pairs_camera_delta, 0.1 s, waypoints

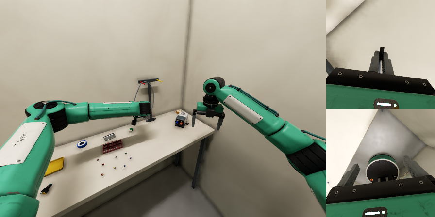R 217 89 558, 0 89 46, 97 10 -21, 110. L -230 2 763, -61 1 79, -67 -53 -51, 9. Camera 1371, 0 -89 -46

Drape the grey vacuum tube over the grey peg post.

R: position x=+1 y=+0 z=+0 rotation rx=+0.1 ry=+0.0 rz=+0.1 | L: position x=+31 y=+21 z=+38 rotation rx=+7.3 ry=+1.4 rz=-10.7 grip=-8
